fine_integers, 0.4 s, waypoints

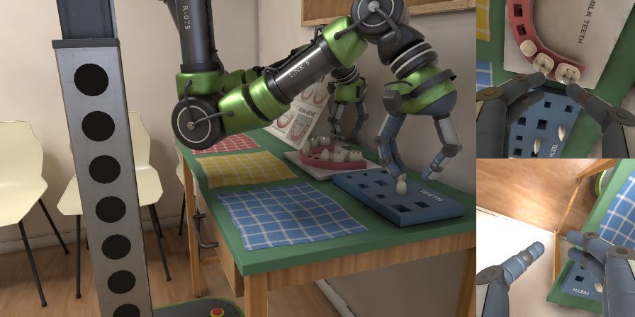R 348 -475 952, 0 0 -100, -43 90 0, 27, tips 0 -22 145, 12 21 146, -12 22 146. L 512 -44 897, -1 0 -100, 99 13 -1, 25, tips 0 22 145, 12 -21 146, -12 -21 146. Base. Camera -52 -913 1147, 26 92 -30, 96 -28 -4
34844,-47533,95244,-6874,30647,-46,2651,0,-2234,14531,1151,2103,14646,-1151,2151,14632,51236,-4355,89668,-20657,-23560,11,2538,0,2168,14513,1151,-2063,14639,-1151,-2099,14643,0,0,0

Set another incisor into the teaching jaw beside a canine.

34841,-47550,95232,-6873,30645,-38,2645,0,-2227,14535,1152,2105,14641,-1151,2200,14625,56425,-20269,85842,-22394,-21993,10,2578,0,2194,14520,1152,-2097,14649,-1152,-2083,14721,-14,-4,-1
